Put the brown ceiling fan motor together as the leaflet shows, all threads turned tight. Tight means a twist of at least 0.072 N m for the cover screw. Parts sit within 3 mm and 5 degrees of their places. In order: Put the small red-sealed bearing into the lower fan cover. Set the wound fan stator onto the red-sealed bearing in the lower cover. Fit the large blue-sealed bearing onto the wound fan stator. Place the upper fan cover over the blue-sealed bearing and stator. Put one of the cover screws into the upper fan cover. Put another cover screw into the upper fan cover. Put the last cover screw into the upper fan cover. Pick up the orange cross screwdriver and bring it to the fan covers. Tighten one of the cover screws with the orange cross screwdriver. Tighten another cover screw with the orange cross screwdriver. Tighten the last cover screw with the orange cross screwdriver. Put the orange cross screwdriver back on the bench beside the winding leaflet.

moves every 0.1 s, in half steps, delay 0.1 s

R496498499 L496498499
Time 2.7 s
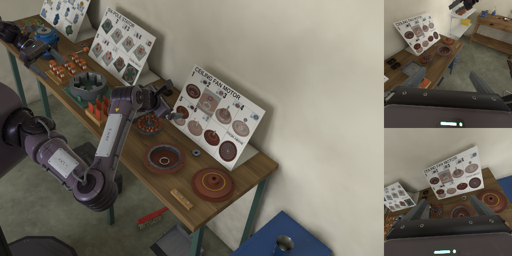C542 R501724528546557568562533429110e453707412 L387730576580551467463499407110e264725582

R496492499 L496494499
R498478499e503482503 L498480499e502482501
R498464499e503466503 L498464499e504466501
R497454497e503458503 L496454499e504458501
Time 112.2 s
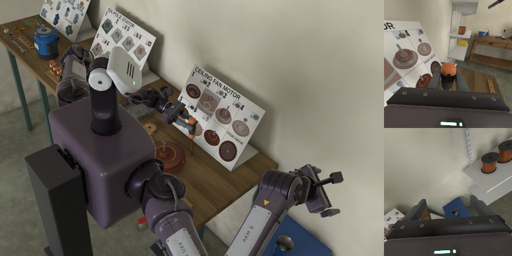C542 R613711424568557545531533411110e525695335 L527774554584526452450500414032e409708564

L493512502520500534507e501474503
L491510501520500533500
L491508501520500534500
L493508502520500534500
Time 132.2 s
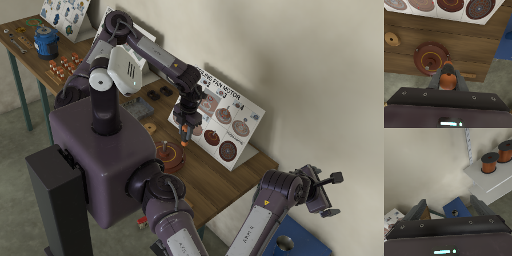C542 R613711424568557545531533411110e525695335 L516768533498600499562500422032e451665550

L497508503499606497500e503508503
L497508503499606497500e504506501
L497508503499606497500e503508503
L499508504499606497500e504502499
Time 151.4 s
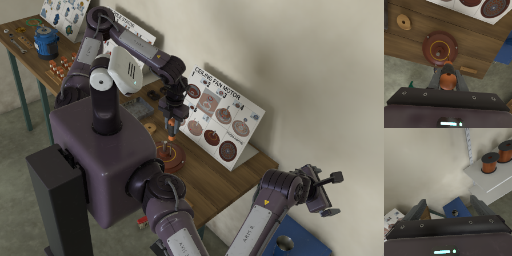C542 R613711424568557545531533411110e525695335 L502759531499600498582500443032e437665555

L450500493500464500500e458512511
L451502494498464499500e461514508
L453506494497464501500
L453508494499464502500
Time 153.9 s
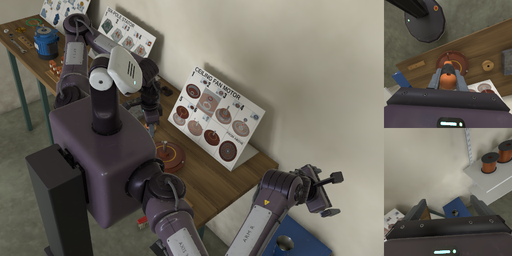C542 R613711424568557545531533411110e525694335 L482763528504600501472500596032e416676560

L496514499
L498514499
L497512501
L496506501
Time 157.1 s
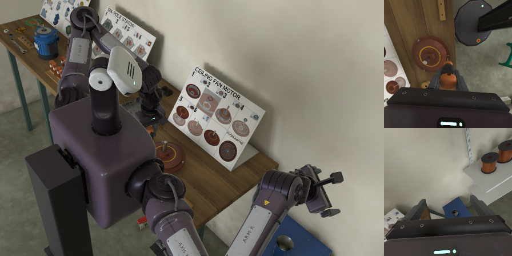C542 R613711424568557545531533411110e525694335 L481767528498600504410500456032e423667557

L496488501498514499500
L496488499500460500500
L496494499500416500500e508500501
L496498499500400500500
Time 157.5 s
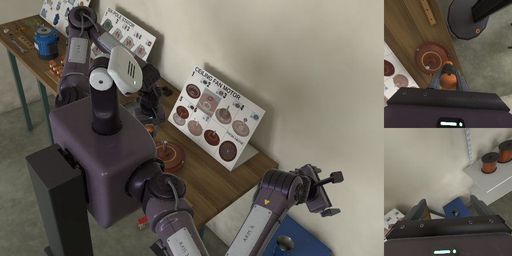C542 R613711425568557545531533411110e525695335 L481766528499600504405500467032e421667557

L498498499500398500500
L498498499500396500500e501508503
L496500499500396500500
L496500499500396500500
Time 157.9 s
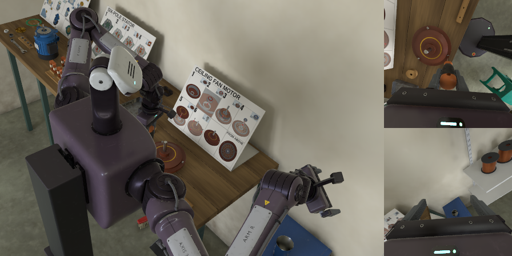C542 R613711424568557545531533411110e525694335 L481766528496600501456500410032e422669558

L496498499500396500500e496510505
L498498499501396498500
L498500499501396498500
L497500501500398500500e494502500
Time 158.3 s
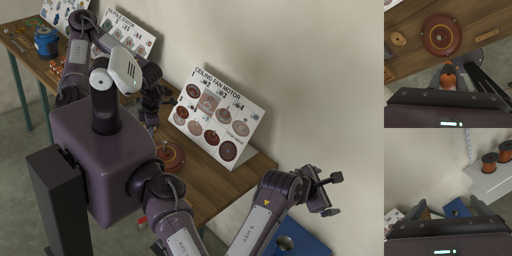C542 R613711424568557545531533411110e525694335 L481766528497600498534500406032e420671559

L497498501500398500500
L498498499500396500500e493506502
L498500499500396500500
L498500499500396500500
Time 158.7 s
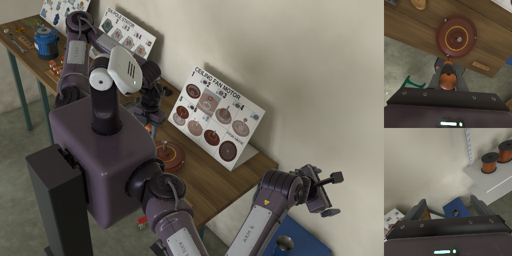C542 R613711424568557545531533411110e525694335 L481766528499600496591500459032e418673560

L498500499500396500500e493508502
L497498501500396500500
L497498501500396500500
L497498501500396500500e497504501
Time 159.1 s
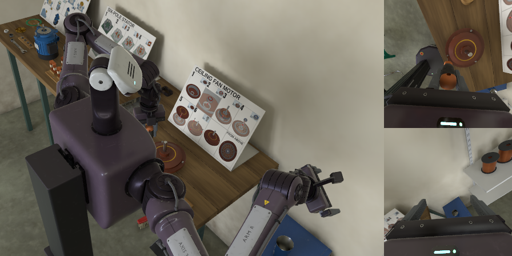C542 R613711424568557545531533411110e525695335 L481766528502600497593500537032e416675560

L498500499500396500500
L498500499500396500500
L496498501498396499500e502502501
L496498501498396499500
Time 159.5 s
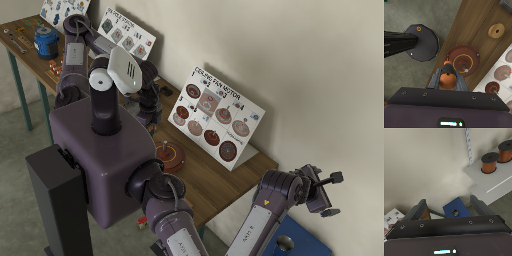C542 R613711424568557545531533411110e525695335 L481766528503600499538500593032e416677561

L497500501500404500500
L497502501500440500500
L498504499500480500500
L498508499
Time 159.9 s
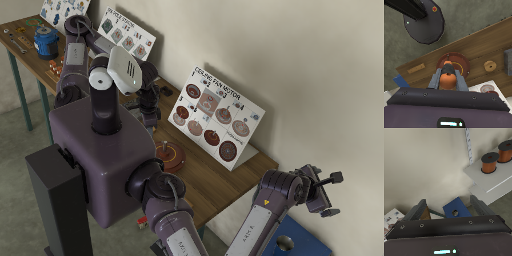C542 R613711424568557545531533411110e525694335 L481766528503600501473500596032e416678561

L498512499
L496508501
hold
L496506501500500500500
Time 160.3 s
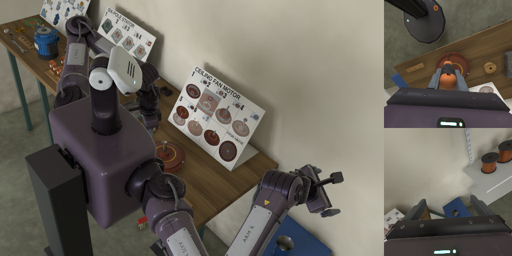C542 R613711424568557545531533411110e525694335 L481767528504600501472500596032e417678561

hold
L496506501500508500500
L496506501500544500500e499496497
L496506501500584500500
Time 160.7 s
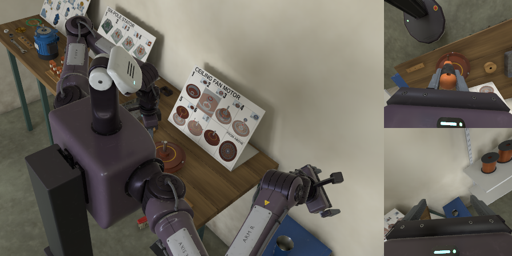C542 R613711424568557545531533411110e525694335 L481767528504600501474500597032e417678561

L496506501500602500500
L496506499500606500500e503494499
L496506499500606500500
L496506499500606500500
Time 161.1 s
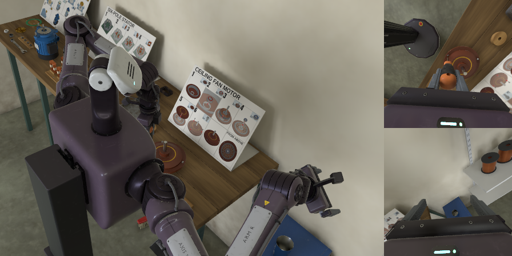C542 R613711424568557545531533411110e525694335 L481767528503600498543500590032e416677561

L496506501501606498500e508494496
L496506501501606498500
L496506501501606498500
L496506501501606498500e514492496
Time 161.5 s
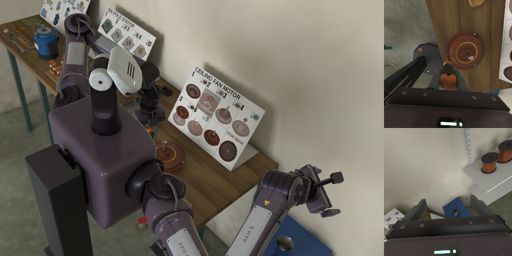C542 R613711424568557545531533411110e525694335 L481767528501600496595500531032e417676560

L496506501501606498500
L496506501501606498500e515486495
L496506501501606498500
L497506501501604498500
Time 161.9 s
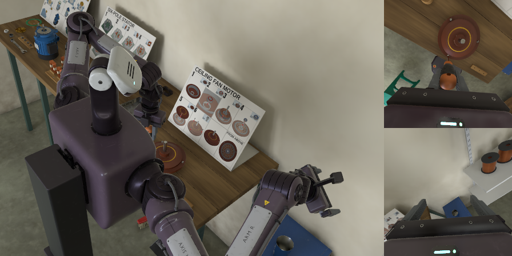C542 R613711424568557545531533411110e525694335 L481767527498600496588500453032e419673560

L497506501500604500500e516488497
L497506501500606500500
L496506501499606497500e508488494
L496506501499606497500
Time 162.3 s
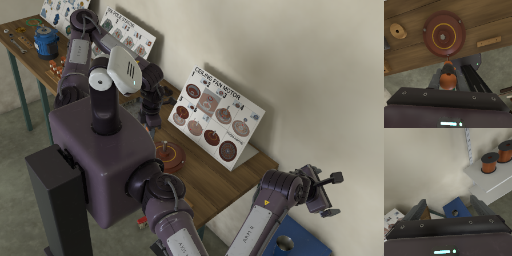C542 R613711424568557545531533411110e525694335 L481768528495600499528500404032e422670558

L496506501499606497500
L497506501498606499500
L497506501500606500500e503508503
L498506499500606500500
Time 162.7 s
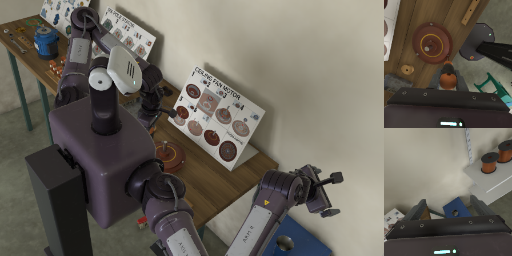C542 R613711424568557545531533411110e525694335 L481768528496600502451500413032e423668558

L497506501498606499500
L496504501498600499500
L496498501498562499500
L496490501498514499500
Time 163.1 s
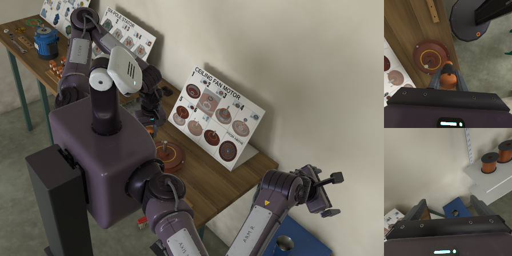C542 R613711424568557545531533411110e525694335 L481768528499600504404500473032e422668558

L496488499500460500500e499492497
L496494499500416500500e507496498
L496498499500400500500
L496498499500396500500
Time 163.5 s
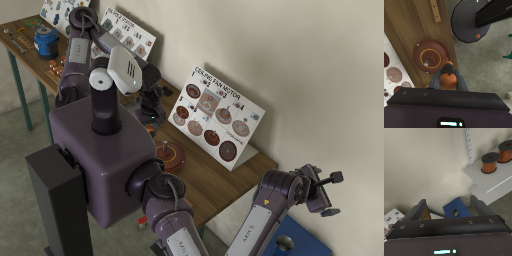C542 R613711424568557545531533411110e525694335 L481766528498600503413500451032e422668557

L498498499500396500500
L497500501500396500500e501508503
L498500499500396500500
L498498499501396498500e496506501
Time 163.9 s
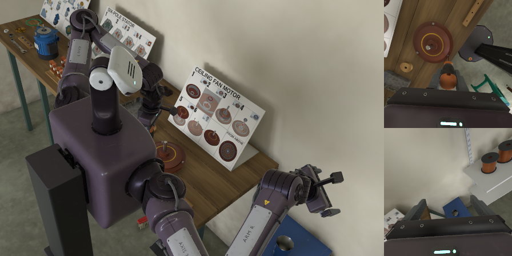C542 R613711424568557545531533411110e525694335 L481766528496600500475499403032e422670559

L496498499503396499500e496500499
L496498499500396500500
L498500499500398500500e494510504
L498500499500396500500
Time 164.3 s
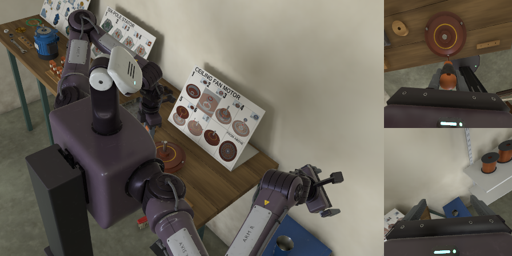C542 R613711424568557545531533411110e525695335 L481766528497600498552500415032e420672559

L498500499500396500500
L498500499500396500500e492510504
L497498501500396500500
L497498501500396500500
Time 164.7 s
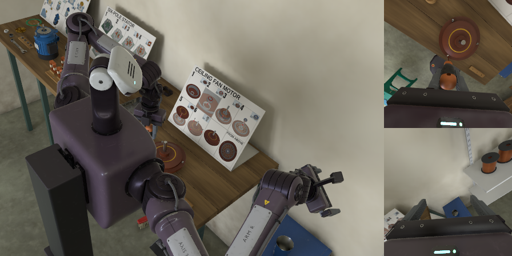C542 R613711424568557545531533411110e525694335 L481766528499600496598500478032e418674560

L496500501500396500500e493508502
L498500499500396500500
L498498499500396500500
L497498501500396500500e497504501
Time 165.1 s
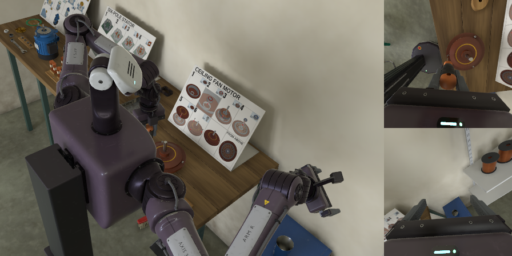C542 R613711424568557545531533411110e525694335 L481766528502600497583500555032e416677561

L497498501500396500500
L497500501500398500500
L496500501500396500500e506500500
L498498499500404500500
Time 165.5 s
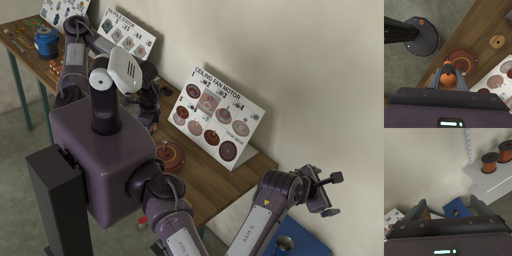C542 R613711424568557545531533411110e525694335 L481766528503600500519500598032e416678561

L498500499500440500500
L498506499
L497510501
L496512501
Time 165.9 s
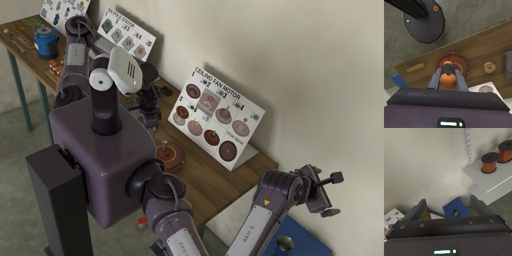C542 R613711424568557545531533411110e525695335 L481767528503600501472500596032e417678561

hold
hold
L496506501500500500500
hold
